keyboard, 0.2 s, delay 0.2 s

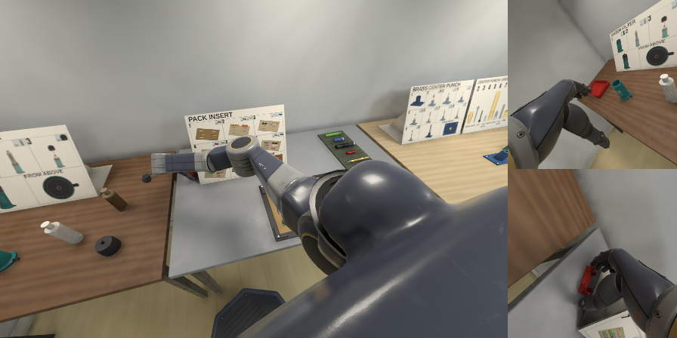R -299 606 526, 32 93 18, -43 -3 90, 73, tips 15 3 124, 21 91 126, 4 91 126, -13 92 121, -28 93 108. L -615 372 -7, -35 93 14, 86 37 -35, 96, tips 15 12 123, 21 -106 124, 4 -106 125, -13 -107 122, -28 -104 102. Base. Head -40 48. Camera 626, 0 74 67, 100 0 0

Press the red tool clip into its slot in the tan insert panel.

R> x26 thumb 0 4 0 index 0 -5 0 middle 0 -6 0 ring 0 -6 0 little 0 -3 0
